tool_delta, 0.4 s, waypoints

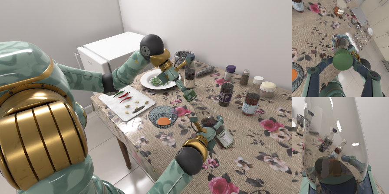R 173 370 374, 63 -7 77, 57 -64 -52, 11, tips 0 -15 93, 0 6 93. L 90 291 393, 54 76 -36, -5 -39 -92, 25, tips 0 22 95, 0 -14 96. Camera 542, -7 58 81, 99 11 0

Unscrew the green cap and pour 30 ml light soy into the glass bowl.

R500501500500500500489t500524485i500478489 L499503499500500397485t500473488i500537471
